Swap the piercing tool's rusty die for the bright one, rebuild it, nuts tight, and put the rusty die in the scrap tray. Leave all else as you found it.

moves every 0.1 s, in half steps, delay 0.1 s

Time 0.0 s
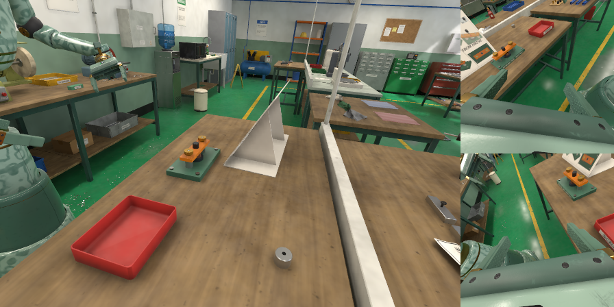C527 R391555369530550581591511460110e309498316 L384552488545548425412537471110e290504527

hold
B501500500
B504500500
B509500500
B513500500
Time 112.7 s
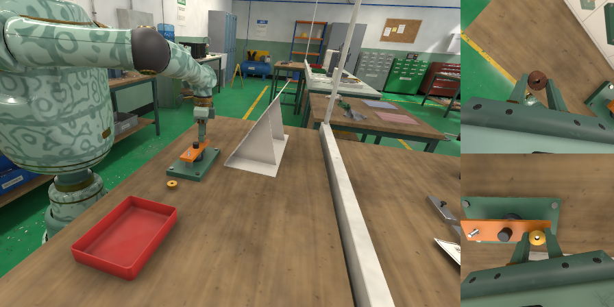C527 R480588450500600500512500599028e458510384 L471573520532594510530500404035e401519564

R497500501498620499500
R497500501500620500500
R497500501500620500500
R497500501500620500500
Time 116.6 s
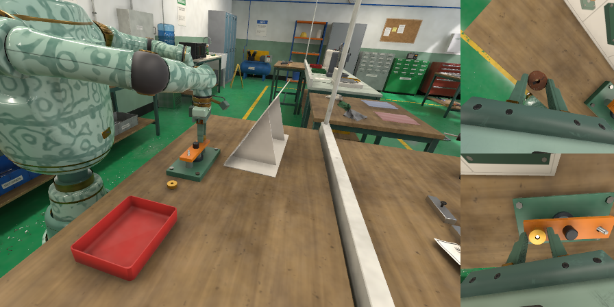C527 R480588450500600500504500400037e458520381 L471573520532594510530500404035e401519564

R498498499501380503500e501488503
R498498499501380503500
R500498500502378501500
R500498500500380500500
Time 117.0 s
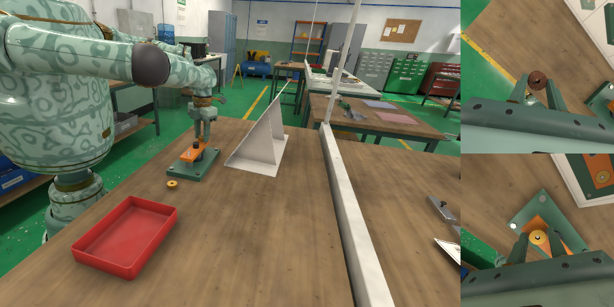C527 R480588450499600500581500441037e459516382 L471573520532594510530500404035e401519564

R500498500500382500500
R498500499502380501500
R498498499502380501500
R498498499500380500500
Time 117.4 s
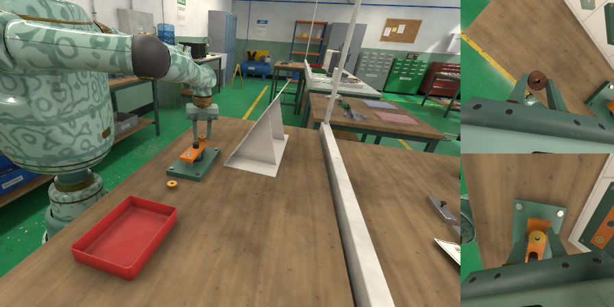C527 R480588450500600500597500526037e459512383 L471573520532594510530500404035e401519564

R500498500499382502500
R500498500499380502500
R498500499501380503500
R498498499502380501500
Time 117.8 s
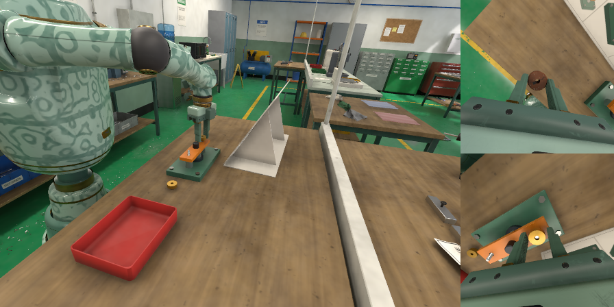C527 R480588450500600500540500592037e458509384 L471573520532594510530500404035e401519564

R500498500500388500500
R500498500500430500500
R500500500500484500482
R498500499500546500500e500508496
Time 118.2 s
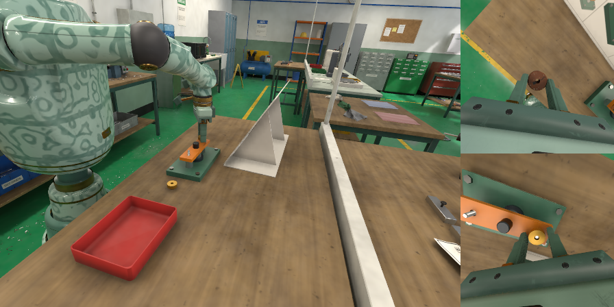C527 R480588450500600500466500594037e458507385 L471573520532594510530500404035e401519564

R497500501500596500500
R497500501500618500500
R497500501500622500500
R497500501500622500500
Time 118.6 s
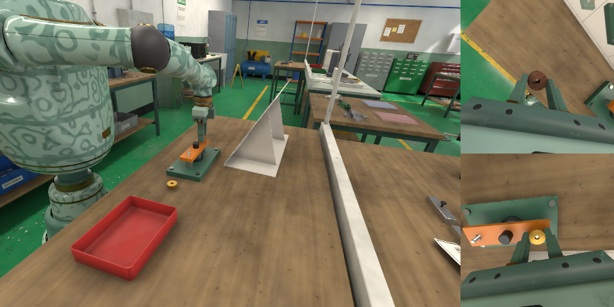C527 R480588449500600500522500597028e458509384 L471573520532594510530500404035e401519564

R497500501498622499500e500518496
R497500501498622499500
R497500501500622500500
R497500501501622498500
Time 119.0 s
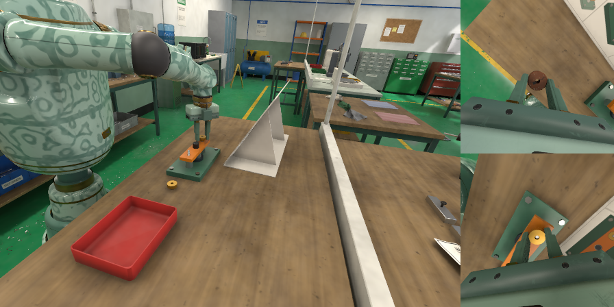C527 R480588449500600500590500543028e459512383 L471573520532594510530500404035e401519564

R497500501499620497500
R497500501498620499500
R497500501500620500500
R497500501499620497500
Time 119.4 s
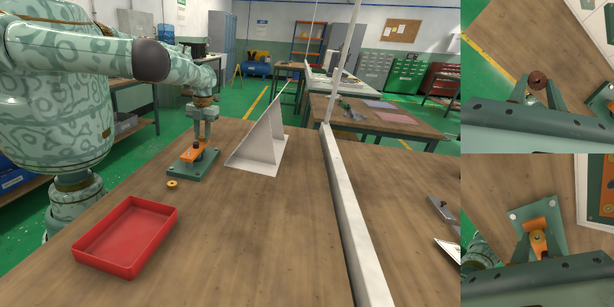C527 R480588449500600500590500456028e459515382 L471573520532594510530500404035e401519564

R497500501499620497500
R497500501499620497500e498526496
R497500501498622499500
R498500499500620500500
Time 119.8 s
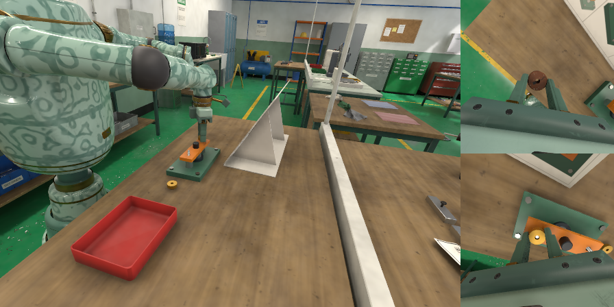C527 R480588450500600500522500402028e458519381 L471573520532594510530500404035e401519564

R498502499500620500500
R498502499498620499500
R498502499498620499500
R497502501498622499500
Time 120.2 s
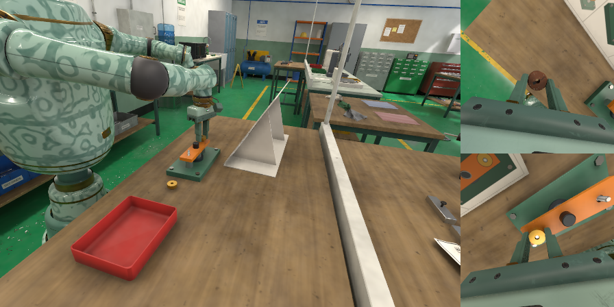C527 R480588450500600500437500422028e458524381 L471573520532594510530500404035e401519564

R497502501498620499500
R496502500500620500500
R496502500500614500500e491534499
R496502500500570500500
